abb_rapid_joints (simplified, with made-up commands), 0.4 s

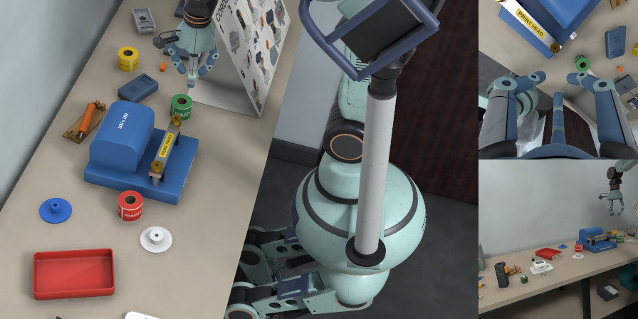R joints 6 -9 108 1 70 75, 346 -35 229, -1 0 -100, 15 -99 0, 37, tips 0 -31 146, 21 12 146, -21 12 146. Torso joints 166. Camera 182 1252 1354, 1 -68 -73, -98 -16 13
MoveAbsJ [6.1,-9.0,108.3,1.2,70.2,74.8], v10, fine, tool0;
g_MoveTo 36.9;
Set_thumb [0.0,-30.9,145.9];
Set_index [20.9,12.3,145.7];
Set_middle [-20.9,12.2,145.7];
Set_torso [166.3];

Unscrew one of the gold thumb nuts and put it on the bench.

MoveAbsJ [3.2,-6.2,110.8,0.5,64.8,124.9], v100, fine, tool0;
g_MoveTo 20.0;
Set_thumb [0.0,-26.2,146.3];
Set_index [22.6,13.3,146.5];
Set_middle [-22.6,13.2,146.5];
